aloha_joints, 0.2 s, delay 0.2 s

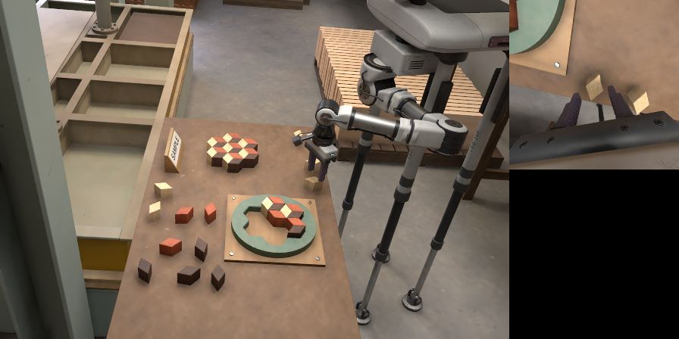R joints -102 93 83 133 82 93 -42, 521 203 69, -1 0 -100, 20 -98 0, 50. Torso joints 616. Base. Camera 1164 1357 1020, -28 -75 -59, -95 29 9
[-1.787, 1.632, 1.453, 2.321, 1.439, 1.626, -0.741, 0.45, 0.616, 0.000, 0.000, 0.000]

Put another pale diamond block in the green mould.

[-1.784, 1.609, 1.510, 2.328, 1.495, 1.600, -0.746, 0.45, 0.616, 0.000, 0.000, 0.000]
